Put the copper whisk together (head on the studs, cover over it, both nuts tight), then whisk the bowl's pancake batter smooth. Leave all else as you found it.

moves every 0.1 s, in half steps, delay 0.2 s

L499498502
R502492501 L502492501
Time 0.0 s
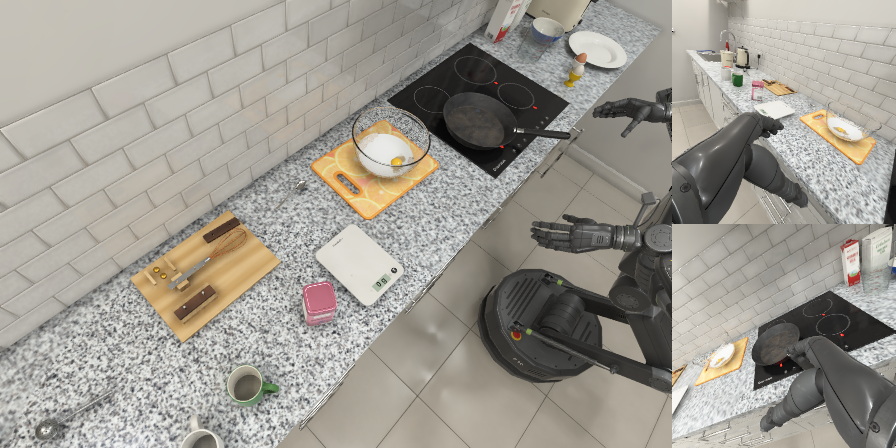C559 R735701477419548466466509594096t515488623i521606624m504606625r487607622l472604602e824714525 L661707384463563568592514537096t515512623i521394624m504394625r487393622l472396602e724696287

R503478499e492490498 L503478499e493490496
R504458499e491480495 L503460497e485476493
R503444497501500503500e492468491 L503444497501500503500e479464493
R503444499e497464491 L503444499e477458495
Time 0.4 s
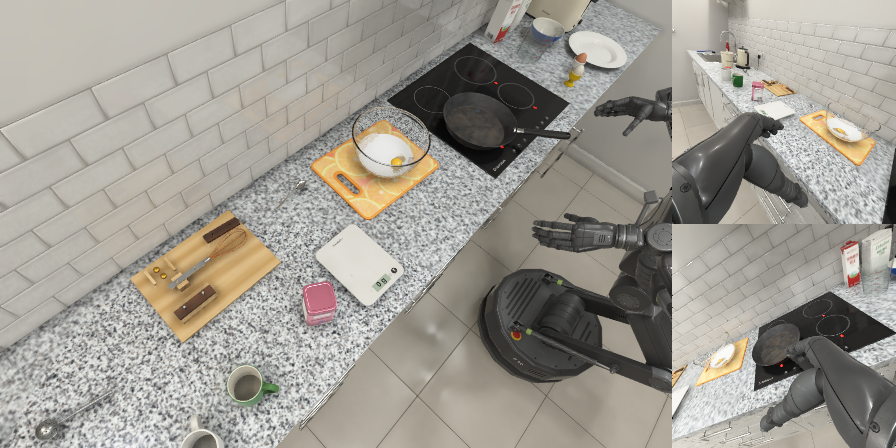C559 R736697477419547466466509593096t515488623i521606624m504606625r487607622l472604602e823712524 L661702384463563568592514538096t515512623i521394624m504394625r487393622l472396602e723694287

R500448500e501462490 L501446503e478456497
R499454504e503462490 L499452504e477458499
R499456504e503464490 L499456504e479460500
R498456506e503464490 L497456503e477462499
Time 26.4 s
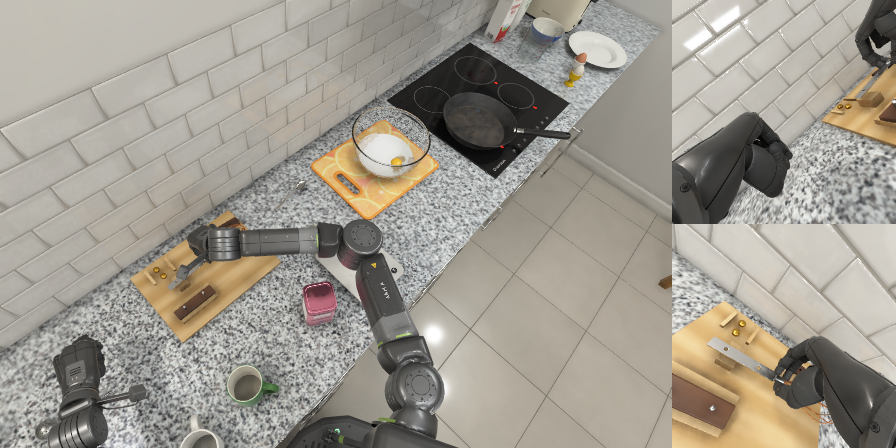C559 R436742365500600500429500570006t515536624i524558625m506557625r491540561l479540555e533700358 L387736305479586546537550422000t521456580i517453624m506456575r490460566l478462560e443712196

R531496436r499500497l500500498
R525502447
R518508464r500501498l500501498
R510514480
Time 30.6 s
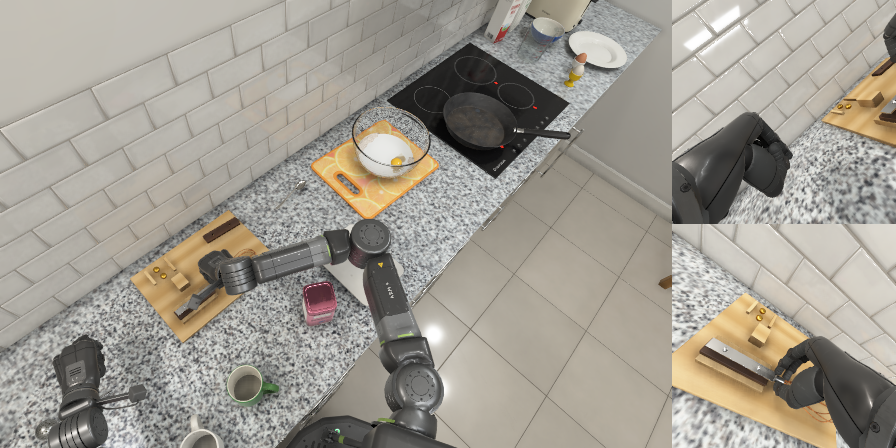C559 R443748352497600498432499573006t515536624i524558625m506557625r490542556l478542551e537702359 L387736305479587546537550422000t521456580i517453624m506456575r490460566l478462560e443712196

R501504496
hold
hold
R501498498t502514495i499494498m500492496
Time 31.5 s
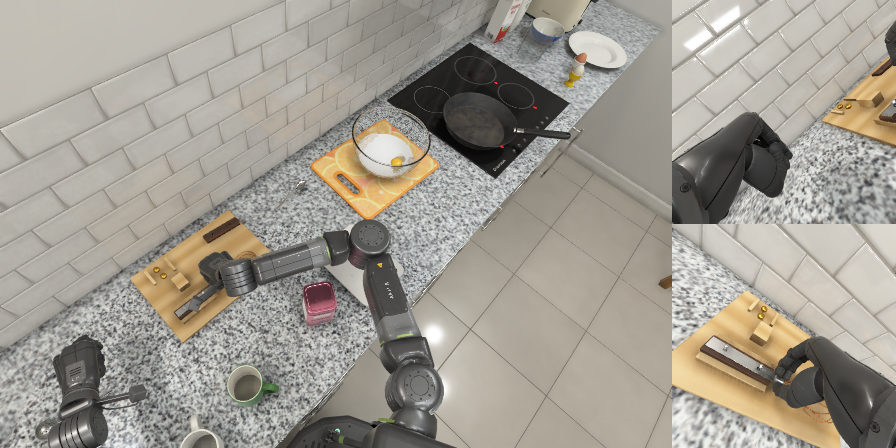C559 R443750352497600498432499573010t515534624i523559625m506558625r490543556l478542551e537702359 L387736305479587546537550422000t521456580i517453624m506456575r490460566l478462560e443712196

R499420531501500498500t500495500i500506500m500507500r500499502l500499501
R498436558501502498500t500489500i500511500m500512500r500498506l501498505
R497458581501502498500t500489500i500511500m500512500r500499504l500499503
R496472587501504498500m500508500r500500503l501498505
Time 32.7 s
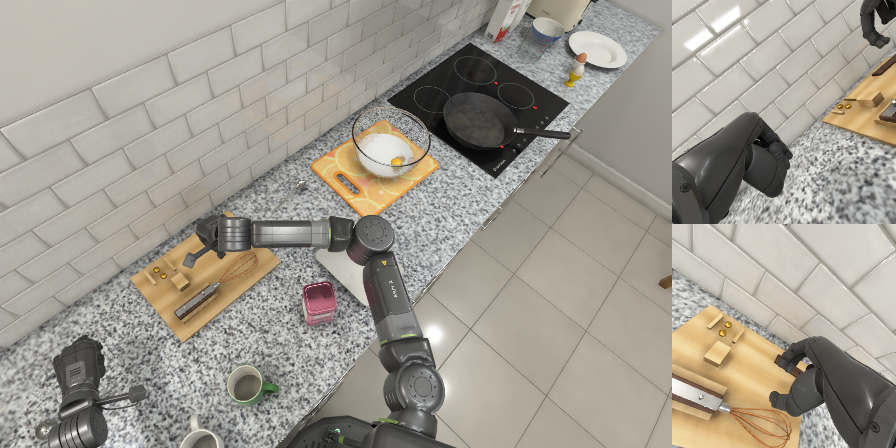C559 R441734370499600499433500575038t515520624i524574625m506573625r490540566l478539559e537697359 L387736305479587546537550422000t521456580i517453624m506456575r490460566l478462560e443712196

Rt500473499i494523499m499472461
Rt500476497i494520497m501482457
Ri495512497
Rt500494499m501498491
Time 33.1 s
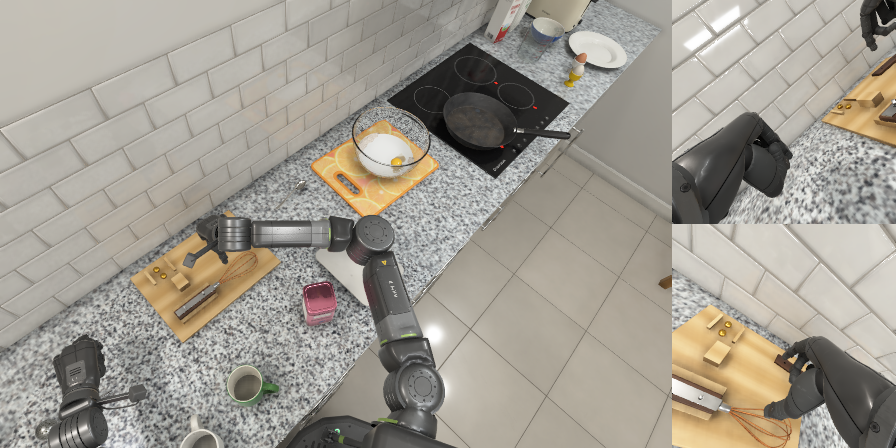C559 R442734370499600499434500575063t515494624i518600625m505544586r490540566l478539559e537697359 L387736305479587546537550422000t521456580i517453624m506456575r490460566l478462560e443712196

Rm501500497
Rm500500498
Rt500503501i500498501
R500500506t500511502i500488502
R500506521t500515501i500483498
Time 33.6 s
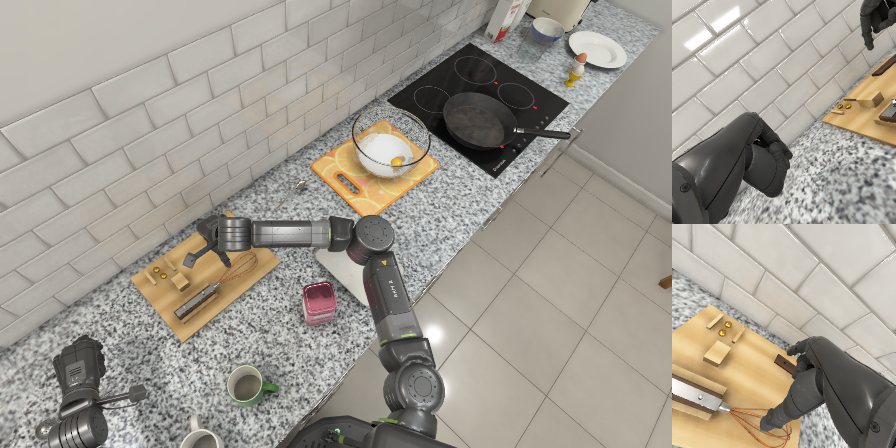C559 R442734370499600499434500575071t515488623i515605624m506543575r490540566l478539559e537697359 L387736305479587546537550422000t521456580i517453624m506456575r490460566l478462560e443712196

R501512532t500513498i500486496
R499514535502502501500t500509494i500490489
R499514535t500510487i501489485
R497512535t500510485i501490488
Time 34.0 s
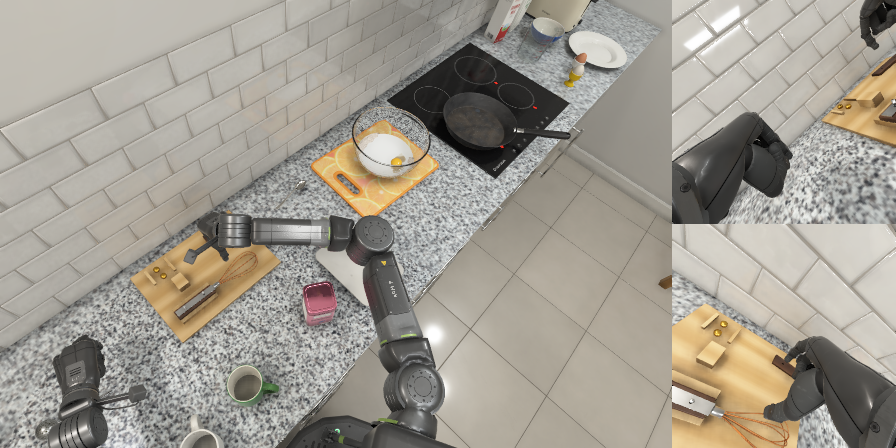C559 R441736374499600499434500575046t515504623i515587621m506543574r490540566l478539559e537698359 L387736305479587546537550422000t521456580i517453624m506456575r490460566l478462560e443712196

R499514535501502498500t501510488i501497494
R499514535t500505494i500498499
R499514535t500503498i500498500
R499512535i500498499
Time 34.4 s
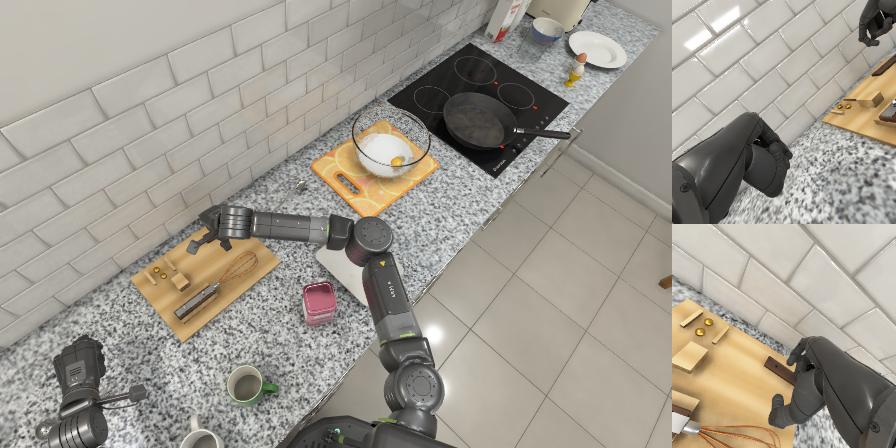C559 R441739382499600499435500576027t516517607i516576608m506543574r490540566l478539559e536699359 L387736305479587546537550422000t521456580i517453624m506456575r490460566l478462560e443712196

R499512535t501506499i501495498m500500498r500501498l501500499e488500498
R499514535502502501500t500501500i500498500m501500500r500501500l501500500e486500498
R499514535t501504499i501495499m500500498r500500498l500500499e486502498
R500516534t500499500i500502501m500500501r500500501l500500501
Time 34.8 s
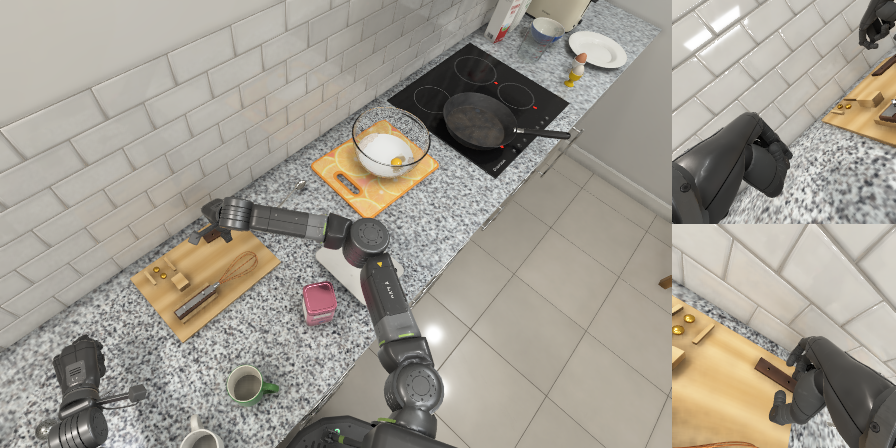C559 R440742389500600499435500576021t516521606i517572606m506543573r490540565l479539559e535700358 L387736305479587546537550422000t521456580i517453624m506456575r490460566l478462560e443712196

R500520527
R501526517r500500501
R500524506
R502512501
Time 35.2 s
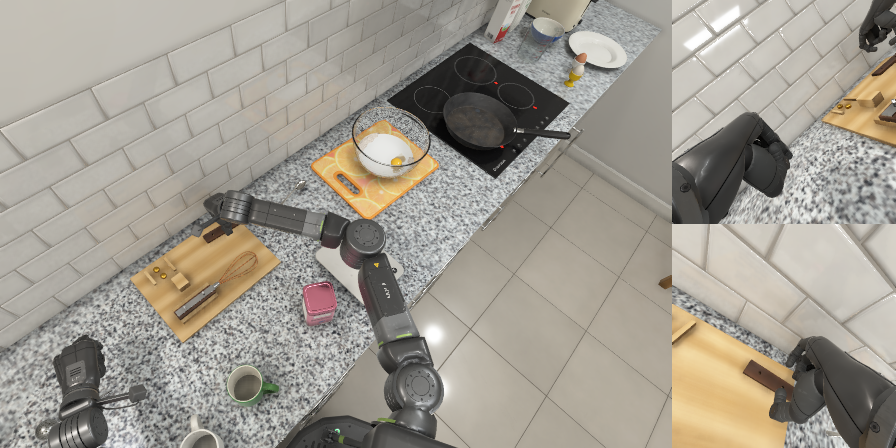C559 R440746396500600500435500576022t516521606i517573607m506543574r490540566l479539559e533701358 L387736305479587546537550422000t521456580i517453624m506456575r490460566l478462560e443712196

hold
hold
R501498496501500498500
hold
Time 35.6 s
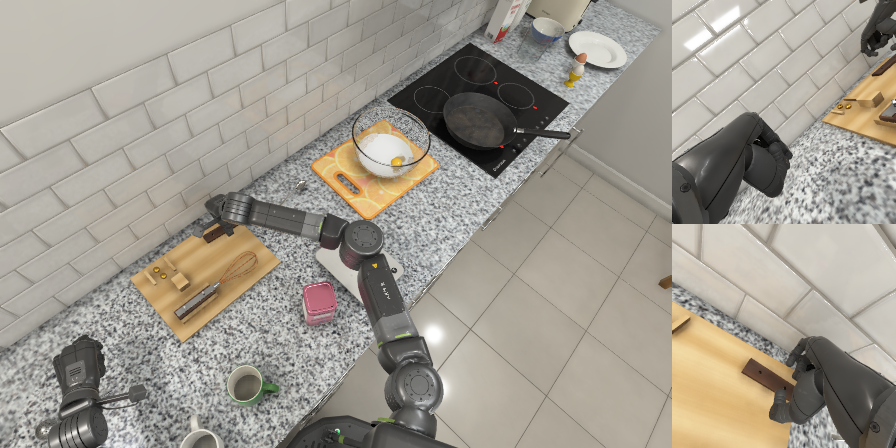C559 R440749396500600500435500576023t516521606i517574608m506543574r490540566l479539559e533702358 L387736305479587546537550422000t521456580i517453624m506456575r490460566l478462560e443712196

hold
hold
R501512498
R501528498
R503536497
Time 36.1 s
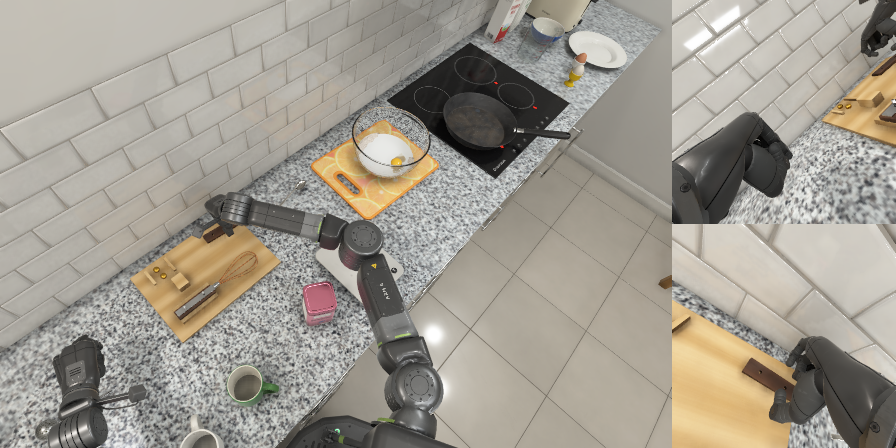C559 R440749396500600500435500576023t516521606i517574608m506543574r490540566l479539559e533702358 L387736305479587546537550422000t521456580i517453624m506456575r490460566l478462560e443712196

R501528496499502502500
R501520496
R501514498
R501512498
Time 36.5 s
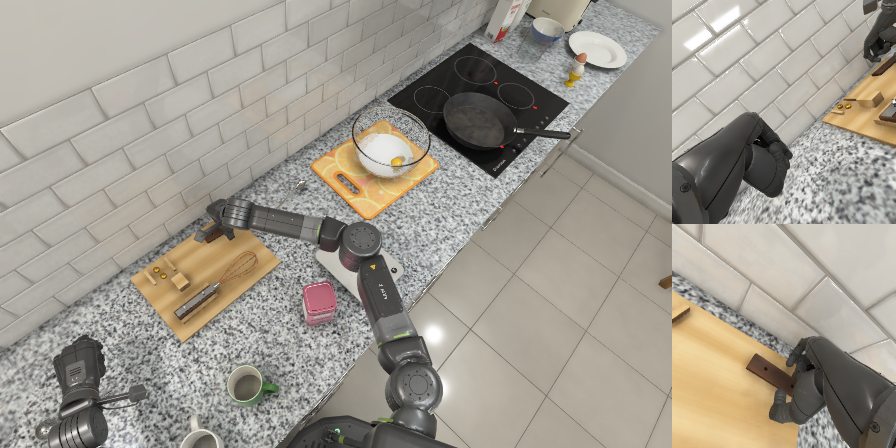C559 R440756396500600500436500577023t516521606i517574608m506543574r490540566l479539559e533705358 L387736306479587545537550422000t521456580i517453624m506456575r490460566l478462560e443712196

R501512496
R501506496
hold
hold
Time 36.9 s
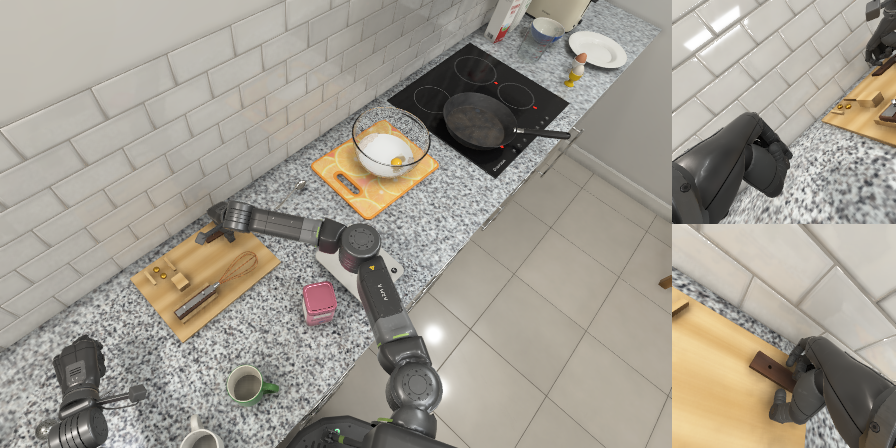C559 R440759396500600500436500577023t516521606i517574608m506543574r490540566l479539559e532706358 L387736305479587546537550422000t521456580i517453624m506456575r490460566l478462560e443712196

Rt500502500i500497500
Rt501508500i501492500
Rt501511500i501488500
Rt501510500i501490500
Rt500501500i500499499
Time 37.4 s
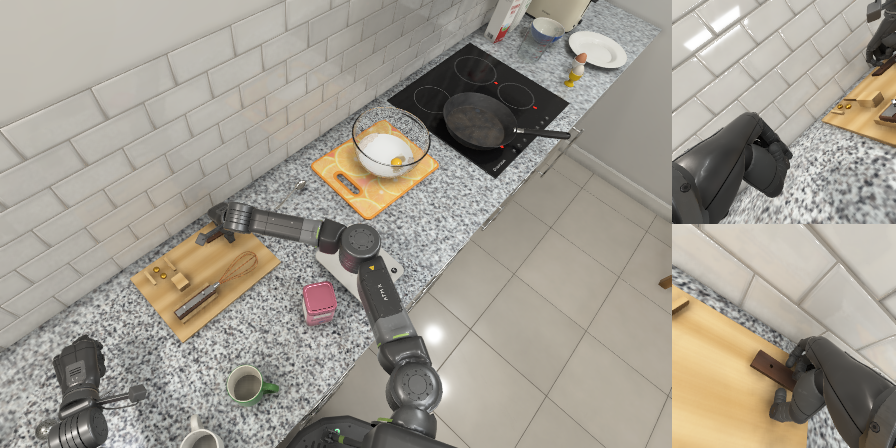C559 R440759396500600500436500577015t517525606i517568608m506543574r490540566l479539559e532706358 L387736305479587546537550422000t521456580i517453624m506456575r490460566l478462560e443712196

Rt500500498i501496497m500500498r500500498l500500499
Rt500503497i501493495m500500497r500500497l500500497
Rt500506497i501492496m500500497r500500497l501500497
R501492496t501509497i502490496m500500497r500500497
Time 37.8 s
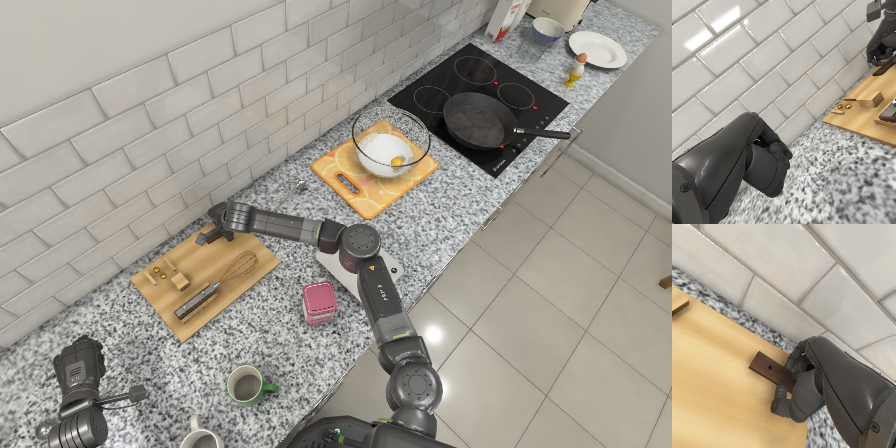C559 R440759396500600500436500577013t517526606i518565607m506543573r490540565l479539559e532706358 L387736305479587546537550422000t521456580i517453624m506456575r490460566l478462560e443712196

R501468498m500500497r500500497l501501498
R501440496m500500497r500500497l501500498
R500424485m500500497r500500497l500500498e502472501
R499430470500498500500m500500497r500501497l500500498e502472501
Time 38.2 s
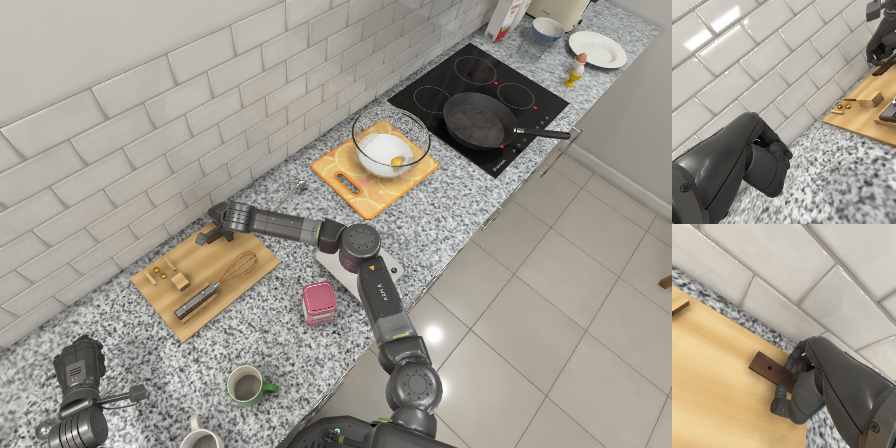C559 R439756396500600500436500577012t518527607i518565608m506544569r490540561l479540555e533704358 L387736306479587546537550422000t521456580i517453624m506456575r490460566l478462560e443712196

R495452450
R491476434501498498500m500500497r500501498l500501498
R490492426500496500500
R489496421500496500500
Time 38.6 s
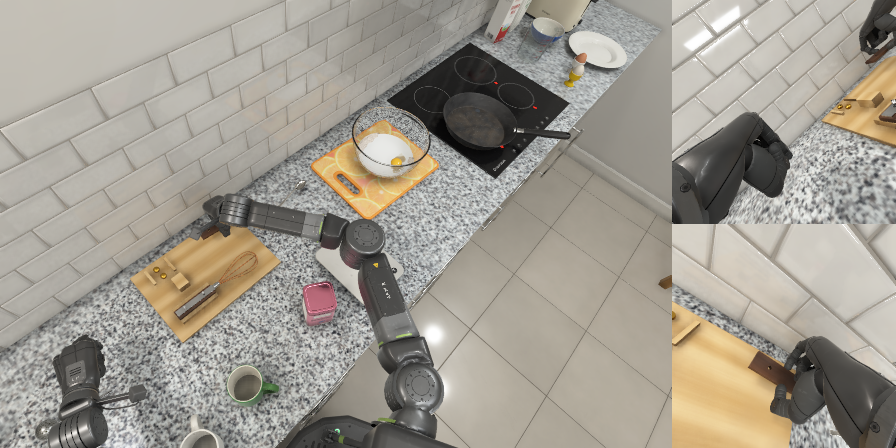C559 R439745390500600500435500576012t518527607i518566608m506544566r490541558l479540553e533700358 L387736305479586546537550422000t521456580i517453624m506456575r490460566l478462560e443712196

R489498421500496500500m500501499r499501499l500501499
R490496419
R489496421500496500500
R489496421e483494495
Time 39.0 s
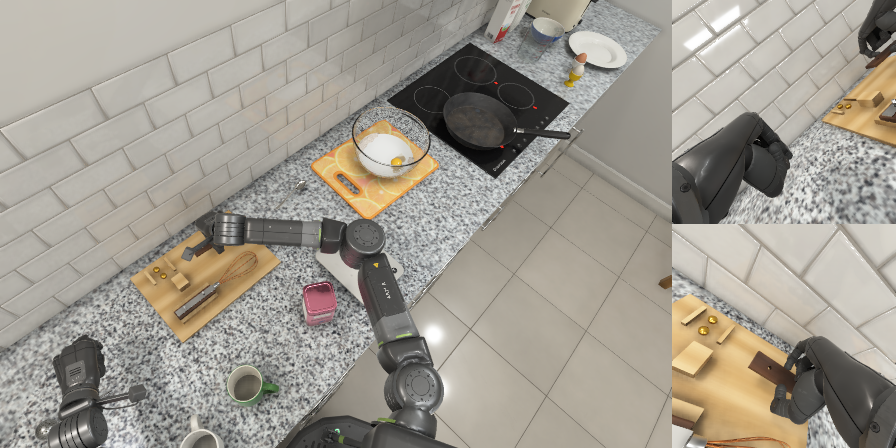C559 R437745376500600500434500575013t518527607i518566608m506544563r490542557l478541551e533701358 L387736305479587546537550422000t521456580i517453624m506456575r490460566l478462560e443712196

R489498423500496500500e481492494
R489496421
R491498422498496499500
R489496421
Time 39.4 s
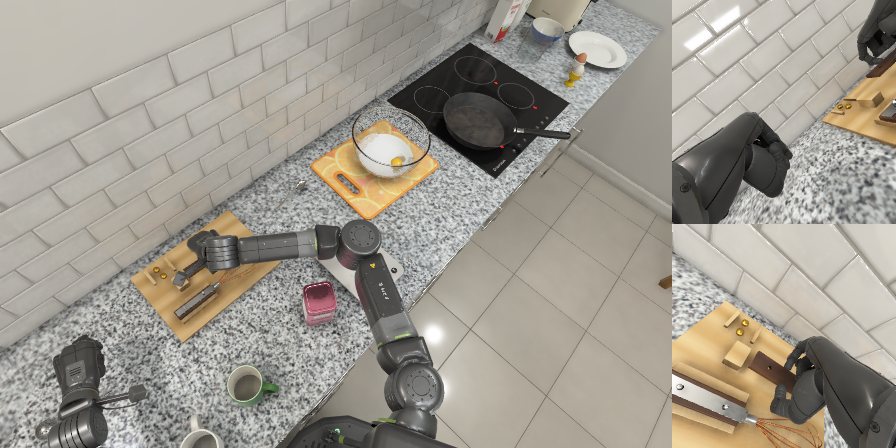C559 R434745361500600500432499573013t518527607i518566608m506545563r490542556l478542551e529700357 L387736305479586546537550422000t521456580i517453624m506456575r490460566l478462560e443712196

R490498426
R491498430501496498500
R493500443
R495502456
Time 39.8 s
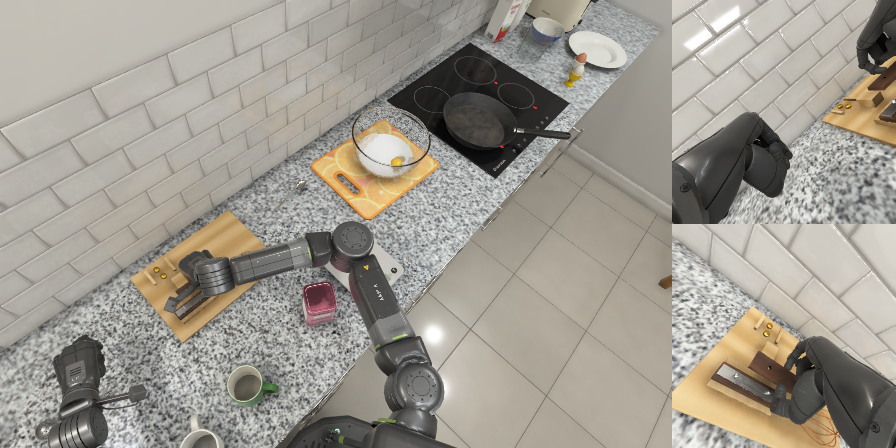C559 R432745346500600500431500572013t518527607i518566608m506545563r490542556l478542551e524700355 L387736305479587546537550422000t521456580i517453624m506456575r490460566l478462560e443712196

R498510474
R500514487
R501512496
hold
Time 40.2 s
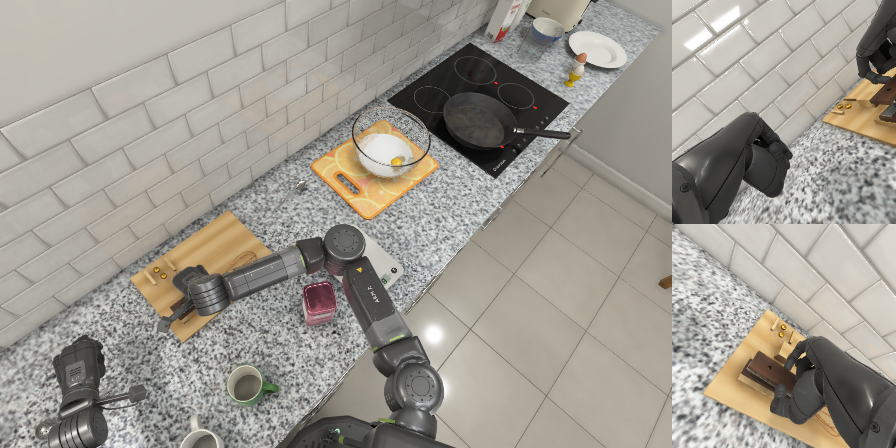C559 R431746339500600500430501571013t518527607i518566608m506545563r490542556l478542551e521701354 L387736305479587546537550422000t521456580i517453624m506456575r490460566l478462560e443712196

hold
R503498499
Re502494501
hold
hold
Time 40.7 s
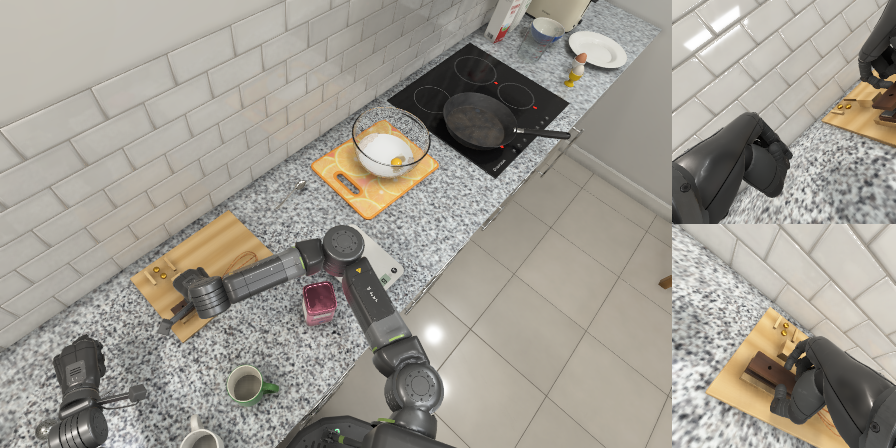C559 R431748339500600500430501571013t518527607i518566608m506545563r490542556l478542551e522701354 L387736305479587546537550422000t521456580i517453624m506456575r490460566l478462560e443712196

hold
R500498500497498501500
R499498504
R501498504
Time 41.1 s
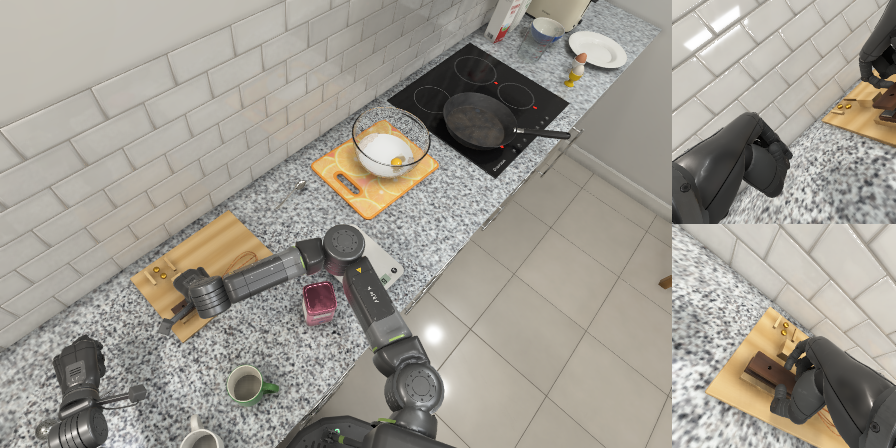C559 R431748339500600499430501571013t518527607i518566608m506545563r490542556l478542551e522701354 L387736305479587546537550422000t521456580i517453624m506456575r490460566l478462560e443712196

R502498501
hold
hold
hold
hold
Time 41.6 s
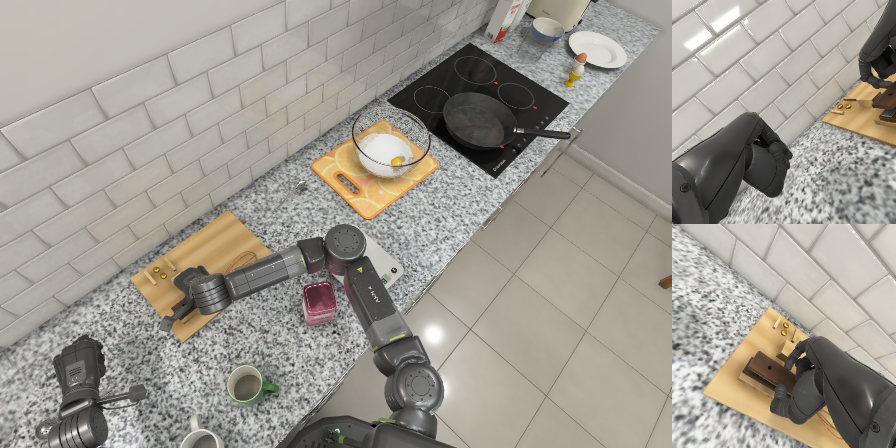C559 R431748340500600498429501571013t518527607i518566608m506545563r490542556l478542551e522701354 L387736305479587546537550422000t521456580i517453624m506456575r490460566l478462560e443712196

hold
R501498498500498500500
hold
R501500498
R501504498498500499500
R501506498
R501508496
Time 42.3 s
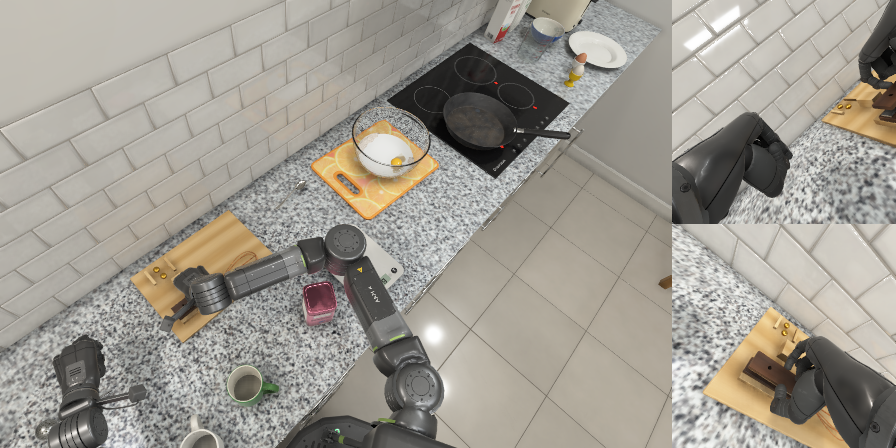C559 R431749340500600498429502570013t518527607i518566608m506545563r490542556l478542551e522701354 L387736305479587546537550422000t521456580i517453624m506456575r490460566l478462560e443712196

R501508496
R501508496
R501508498
R501508498
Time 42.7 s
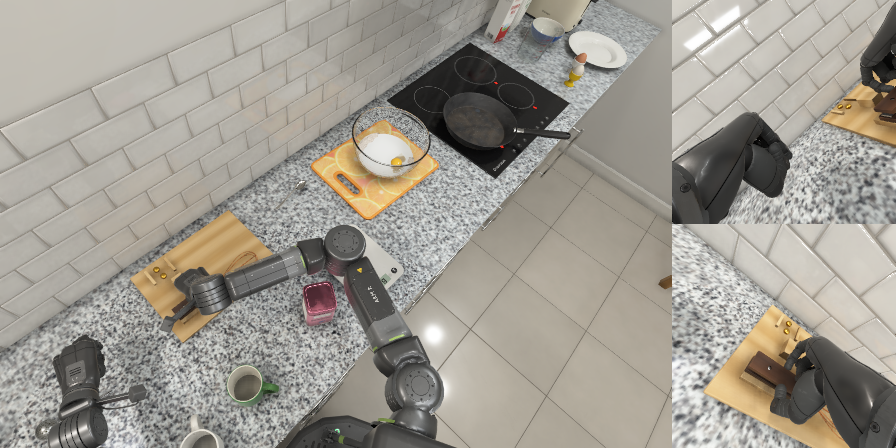C559 R431751340500600497429502570013t518527607i518566608m506545563r490542556l478542551e522702354 L387736305479587546537550422000t521456580i517453624m506456575r490460566l478462560e443712196

R503506499
hold
hold
Rt500504498i501495498
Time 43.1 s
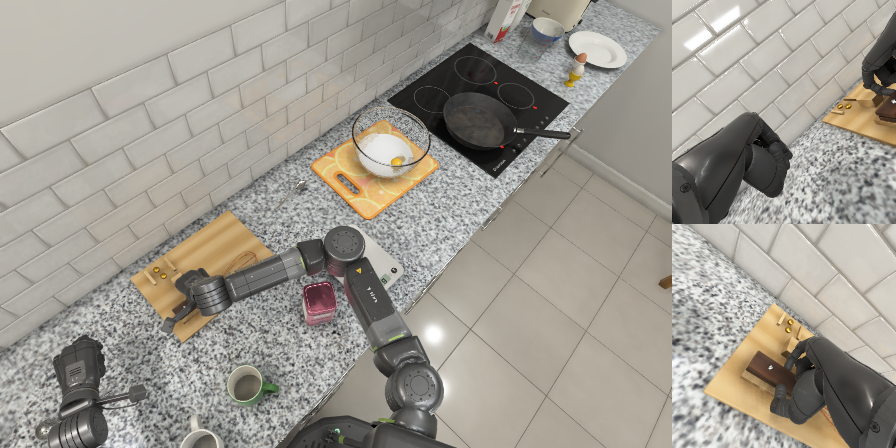C559 R431752340500600497429502570013t518527607i518566608m506545563r490542556l478542551e522703354 L387736305479587546537550422000t521456580i517453624m506456575r490460566l478462560e443712196

Rt500499500i500499500
Ri500501500
R501490496t500498500i500502500
R501456498t500497500i500502500
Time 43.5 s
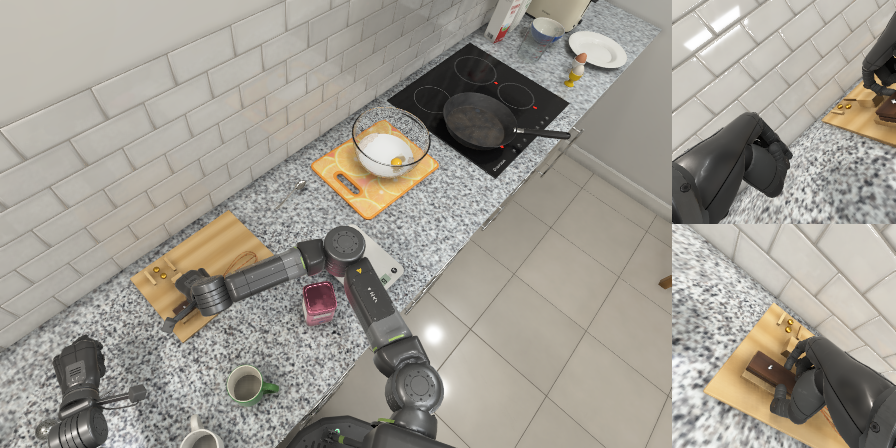C559 R431752340500600497429502570014t518526607i518566608m506545563r490542556l478542551e522703354 L387736305479587546537550422000t521456580i517453624m506456575r490460566l478462560e443712196

R496420499502496501500t499497500i499503500
R484414510502484501500t499493501i499508500m500499504r500500502l500499501
R473436519502470501500t499494500i499508500m500500506r500498506l501498505
R464466528500462500500t499496500m500500506l500499504e494488498
